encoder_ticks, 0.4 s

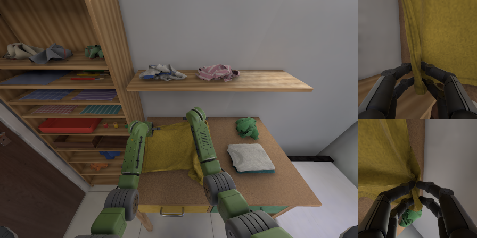R joints -13 31 20 66 3 -90 43, 770 -143 980, 69 -25 -68, 70 0 72, 0, tips 19 -10 145, 18 5 143, -18 7 144, -18 -8 145. L joints 0 16 30 66 22 -77 21, 751 198 916, 72 -1 -70, -70 0 -72, 0, tips 19 10 146, 18 -3 142, -18 -8 144, -18 7 144. Torso joints 684. Base. Head 0 40. Camera 119 0 1540, 76 0 -65, 0 -100 0
1903,2397,2273,2804,2077,1025,2535,0,19,-10,145,18,5,143,-18,7,144,-18,-8,145,2050,2227,2385,2798,2301,1172,2289,0,19,10,146,18,-3,142,-18,-8,144,-18,7,144,684,0,0,2048,2047,2505

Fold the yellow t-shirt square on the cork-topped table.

1903,2397,2272,2804,2076,1025,2535,0,18,12,132,18,-22,126,-18,-22,125,-18,22,126,2050,2227,2385,2797,2301,1173,2289,0,19,-13,132,18,22,126,-18,21,126,-18,-22,126,684,0,0,2048,2047,2567
